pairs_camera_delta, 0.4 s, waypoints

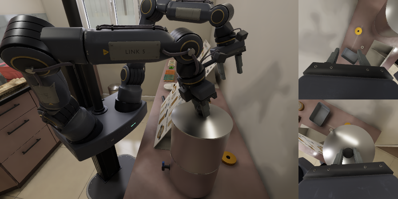R 169 32 471, 40 70 59, 36 47 -81, 31. L 334 -106 597, 35 87 35, -93 35 8, 58. Base. Camera 1445, -5 -85 -52

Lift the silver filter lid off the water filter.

R: position x=-3 y=-17 z=-13 rotation rx=+0.0 ry=+0.0 rz=-0.1 grip=-31 | L: position x=+0 y=+0 z=+0 rotation rx=+8.1 ry=+19.3 rz=+8.0 | base forward=+0 left=+0 turn_left=+0.0
